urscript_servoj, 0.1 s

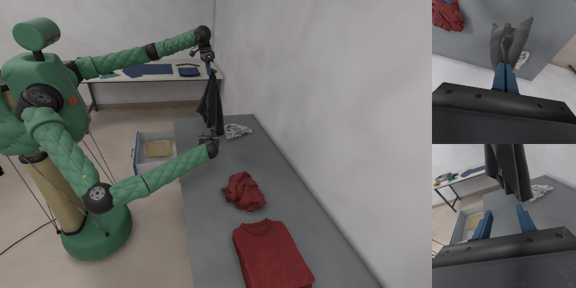R joints 55 53 -53 87 139 -57 106, 875 -266 1127, 16 96 -22, 99 -16 0, 47. L joints 100 16 -74 73 83 -104 62, 918 -25 1403, 20 0 -98, -10 99 -2, 2. Torso joints 782. Base. Camera 654 -1284 1814, 21 78 -58, 97 -22 5
servoj([0.9528, 0.9186, -0.9267, 1.5216, 2.4283, -0.9940, 1.8436]) # right
rq_move(145) # right
servoj([1.7461, 0.2846, -1.2845, 1.2796, 1.4557, -1.8235, 1.0772]) # left
rq_move(250) # left
set_torso([0.782])
set_base([0.000, 0.000, 0.0000])

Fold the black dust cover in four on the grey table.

servoj([0.9336, 0.8771, -0.9136, 1.5476, 2.4241, -0.9169, 1.8565]) # right
rq_move(159) # right
rq_move(255) # left
set_base([0.000, 0.000, -0.0004])
